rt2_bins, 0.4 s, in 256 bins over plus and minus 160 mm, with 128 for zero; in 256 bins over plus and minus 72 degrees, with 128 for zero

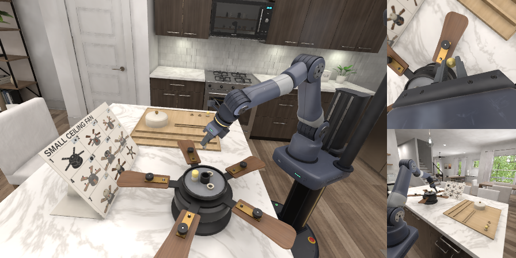R 647 -58 199, 22 -40 -89, -87 -49 0, 21. Base. Camera 1001 517 614, -40 -78 -47, -90 42 7

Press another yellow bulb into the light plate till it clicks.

0 162 214 134 128 128 131 229 128 128 128
